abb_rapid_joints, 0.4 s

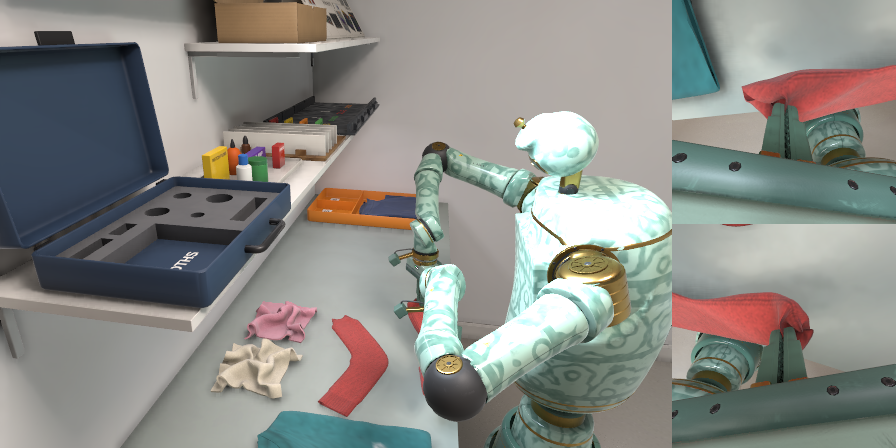R joints 114 29 -120 126 110 -75 80, 358 -111 925, -1 1 -100, 57 -82 -1, 2. L joints 79 46 -86 138 113 -114 110, 313 156 922, -2 -1 -100, -32 -95 1, 2. Torso joints 316. Base. Camera 348 1017 1606, 20 -90 -38, -98 -22 0
T_ROB_R: MoveAbsJ [114.1,29.2,-120.1,126.4,110.4,-75.1,79.6], vmax, fine, tool0;
T_ROB_R: g_MoveTo 2.4;
T_ROB_L: MoveAbsJ [79.1,46.0,-85.7,138.2,112.9,-113.8,110.2], vmax, fine, tool0;
T_ROB_L: g_MoveTo 2.2;
Set_torso [315.7];
Set_base [0.0,0.0,0.0];

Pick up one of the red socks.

T_ROB_R: MoveAbsJ [117.4,29.9,-118.5,125.5,116.0,-77.0,77.0], vmax, fine, tool0;
T_ROB_R: g_MoveTo 0.0;
T_ROB_L: MoveAbsJ [83.5,45.7,-84.4,136.3,118.4,-114.5,109.1], vmax, fine, tool0;
T_ROB_L: g_MoveTo 0.0;
